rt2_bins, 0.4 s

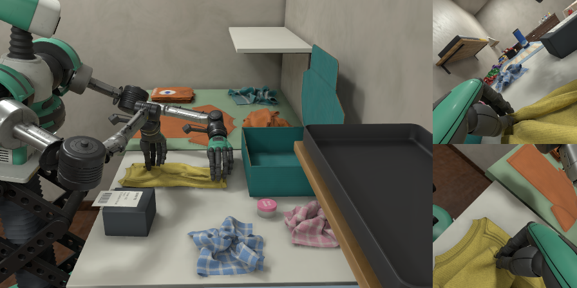R 390 30 836, 0 -17 -99, -2 98 -17, 0, tips 16 42 126, 22 52 126, 5 50 126, -13 47 121, -28 49 109. L 602 -41 832, 2 -54 -84, -3 84 -54, 0, tips 16 -39 125, 22 -53 127, 6 -52 127, -13 -47 122, -28 -49 110. Base. Camera 582 -1148 1418, 2 92 -40, 100 -2 0

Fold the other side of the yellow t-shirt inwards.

0 127 132 127 128 128 128 255 128 128 128 128 128 128 128 128 128 128 128 128 128 128 128 128 129 128 128 128 128 254 128 128 128 128 128 128 128 128 128 128 128 128 128 128 128 128 128 128
